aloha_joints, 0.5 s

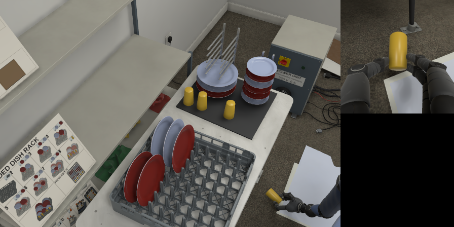R joints 31 48 -131 49 44 -18 -155, 542 -712 80, 75 -5 -66, -7 -100 0, 40, tips 0 -31 176, 15 32 178, -15 32 178. Torso joints 489. Base. Camera 168 545 2219, 50 -43 -75, -67 -74 -1
[0.548, 0.843, -2.289, 0.848, 0.776, -0.306, -2.699, 0.26, 0.000, -0.031, 0.176, 0.015, 0.032, 0.178, -0.015, 0.032, 0.178, 0.489, 0.000, 0.000, 0.000]

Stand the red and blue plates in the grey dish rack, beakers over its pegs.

[0.544, 0.838, -2.288, 0.837, 0.776, -0.303, -2.694, 0.16, 0.000, -0.017, 0.173, 0.015, 0.020, 0.175, -0.015, 0.022, 0.176, 0.542, 0.000, 0.000, 0.000]
